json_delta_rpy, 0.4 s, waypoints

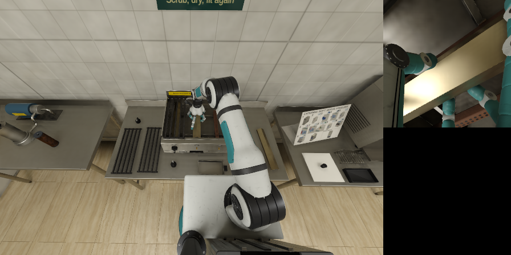R 676 153 153, 1 -1 -100, -2 -100 1, 56, tips 0 -33 145, 97 -35 141, 20 31 145, -20 32 145, -95 -35 142. Base. Camera 15 189 1044, 54 0 -84, 1 -100 0

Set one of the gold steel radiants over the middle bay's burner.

{"arm": {"position": {"x": -0.2, "y": 0.1, "z": -17.2}, "rotation": {"roll": 0.0, "pitch": -0.1, "yaw": 0.0}, "grip": 0.26, "thumb": {"thumb_x": 0.0, "thumb_y": 9.9, "thumb_z": -4.0}, "index": {"index_x": -1.0, "index_y": 1.7, "index_z": 0.9}, "middle": {"middle_x": -1.9, "middle_y": -8.1, "middle_z": -2.0}, "ring": {"ring_x": 2.1, "ring_y": -8.0, "ring_z": -2.0}, "little": {"little_x": 1.3, "little_y": 1.1, "little_z": 1.2}}, "base": {"forward": -0.1, "left": -0.1, "turn_left": 0.0}}
